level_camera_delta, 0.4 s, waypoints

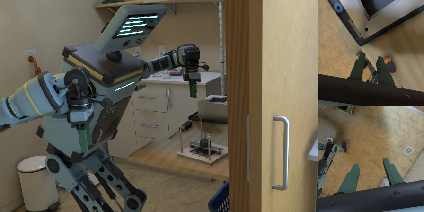R -252 369 988, 0 100 0, -1 0 -100, 50. L 146 403 1685, -1 100 -1, 23 0 -97, 25. Base. Camera 542, -2 26 97, 100 7 0

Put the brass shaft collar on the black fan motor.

R500500500501499500500 L550485599501560501500 B500500500
